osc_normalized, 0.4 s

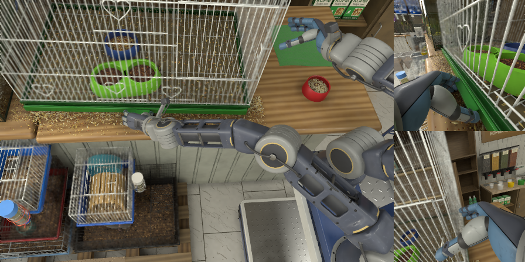R 404 -388 401, 78 -39 -49, -45 -89 -1, 81, tips 13 -10 103, 18 89 104, 3 90 105, -11 90 102. L 809 -401 26, -4 -72 -69, -100 6 0, 67, tips 12 0 105, 17 -86 104, 3 -73 105, -10 -78 102. Camera 722 189 933, -11 -49 -87, -99 8 8

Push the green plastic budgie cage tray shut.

[0.000, 0.000, 0.000, 0.000, 0.000, 0.000, -1.00, 0.000, 0.000, 0.000, 0.000, 0.000, 0.000, 0.000, 0.000, 0.000, 0.000, 0.000, 0.000, -0.004, -0.067, 0.000, 0.000, 0.000, 0.000, -0.30, -0.007, 0.002, -0.001, 0.006, 0.010, 0.003, 0.000, 0.000, 0.000, 0.000, 0.000, 0.000]
